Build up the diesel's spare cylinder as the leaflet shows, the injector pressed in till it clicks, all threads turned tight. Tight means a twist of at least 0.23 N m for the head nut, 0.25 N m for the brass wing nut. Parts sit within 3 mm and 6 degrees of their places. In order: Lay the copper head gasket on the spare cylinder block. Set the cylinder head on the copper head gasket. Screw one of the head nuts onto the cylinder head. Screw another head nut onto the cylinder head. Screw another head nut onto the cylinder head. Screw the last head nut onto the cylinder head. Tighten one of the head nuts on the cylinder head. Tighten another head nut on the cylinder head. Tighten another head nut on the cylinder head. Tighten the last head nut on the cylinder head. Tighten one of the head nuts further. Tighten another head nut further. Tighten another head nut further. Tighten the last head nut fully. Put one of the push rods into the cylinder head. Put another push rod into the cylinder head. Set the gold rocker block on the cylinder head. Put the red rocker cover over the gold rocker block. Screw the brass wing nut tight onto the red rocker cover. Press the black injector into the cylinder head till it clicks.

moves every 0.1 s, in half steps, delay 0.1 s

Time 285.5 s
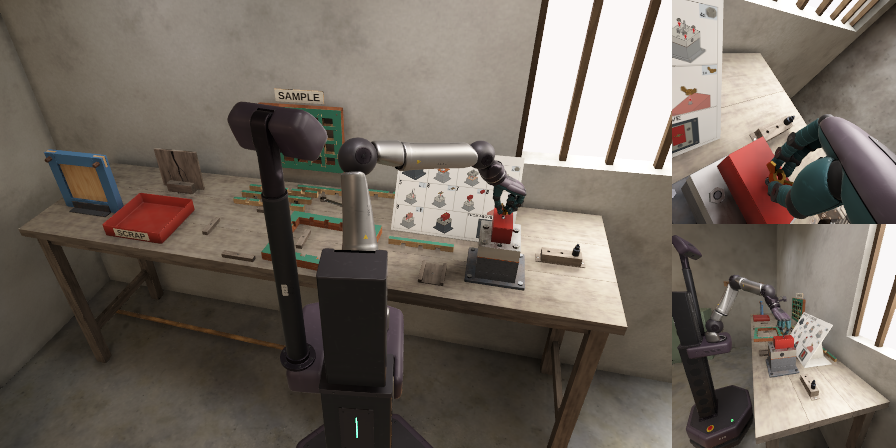C535 R616708562500600500598500522010t515532624i524557625m507558625r490542558l479541552e506643529

R497510498
R496516500
R497516498
R498510499501504498500
R499504497501514498500
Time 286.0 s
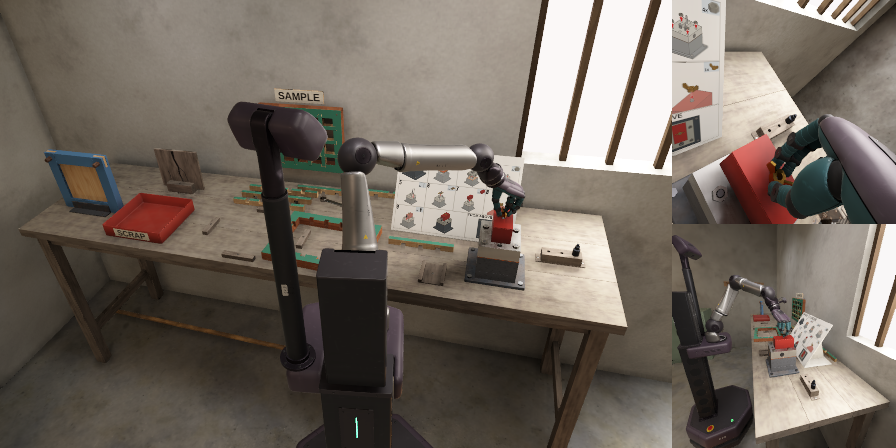C535 R616711562500600500597500522010t515532624i524557625m507558625r490542558l479541552e506643530

R499502497500524500500
R501502498500536500500t501508498i498495498m499495498
R501502498500542500500t502509498
R499502497500548500500r500501499l500501499
R499500497500548500500t503510498
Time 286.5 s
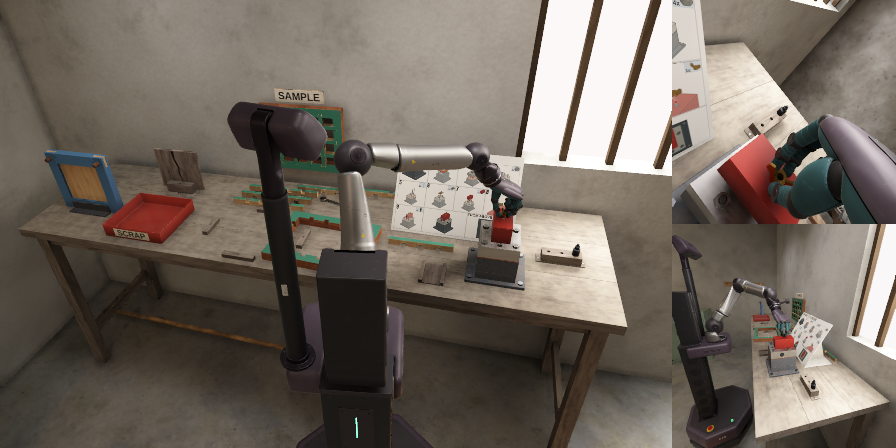C535 R616711562500600501600499504010t514532624i523556625m506558625r490542558l479541552e503648537

R500502496499548502500e493558563
R500502496499548502500r500500499
R499502497499548502500
R499502497500550500500
R499502497500550500500
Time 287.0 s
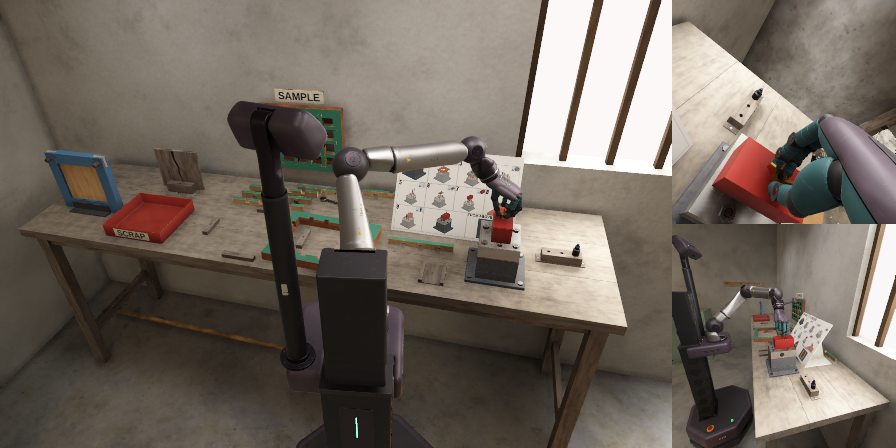C535 R616711562500600500595500470009t515532625i523556625m506558625r490543556l478542551e502659549

R500502496500540500500
R499502497499524502500
hold
hold
R499502497500502500500
